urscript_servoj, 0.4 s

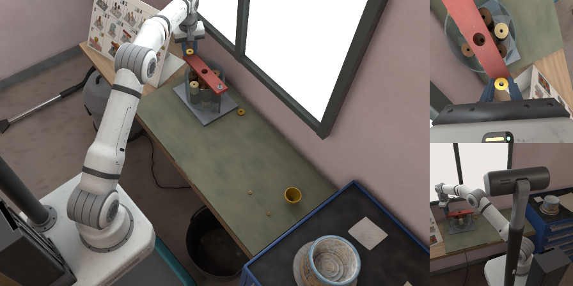R joints -30 53 53 0 74 -33, 677 351 198, 0 0 -100, -89 46 0, 28. Torso joints 529. Base. Camera 8 -555 1285, 36 41 -84, 75 -66 0
servoj([-0.5181, 0.9281, 0.9259, -0.0036, 1.2851, -0.5765])
rq_move(189)
set_torso([0.529])
set_base([0.000, 0.000, 0.0000])

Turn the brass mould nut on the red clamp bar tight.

servoj([-0.5182, 0.9328, 0.9178, -0.0041, 1.2929, 0.4258])
rq_move(208)
